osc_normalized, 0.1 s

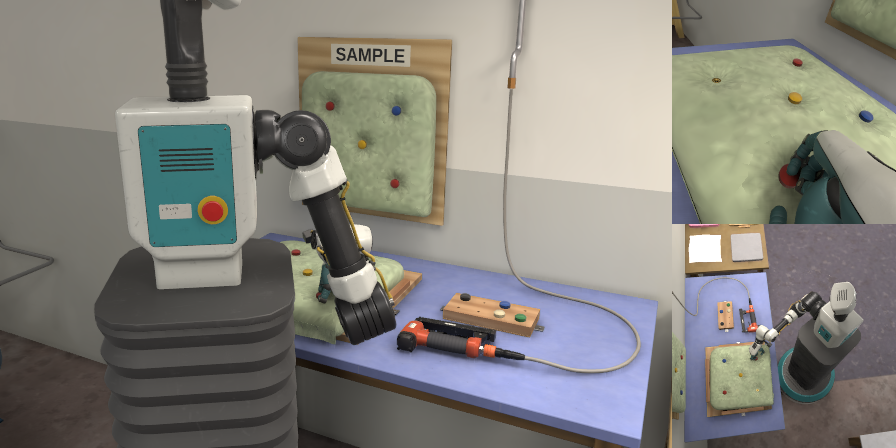R 368 -241 51, -4 34 -94, 100 -7 -7, 21, tips 17 21 106, 18 70 104, 6 43 74, -10 40 66, -21 39 60. Base. Camera -1101 -129 749, 94 -10 -32, -11 -99 -1

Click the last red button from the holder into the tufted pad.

[0.003, 0.000, 0.006, 0.000, 0.000, 0.000, 0.51, 0.000, 0.000, 0.000, 0.000, 0.000, 0.000, 0.000, 0.000, 0.000, 0.000, 0.000, 0.000, 0.000, 0.000, 0.000, 0.000, 0.000, 0.000]
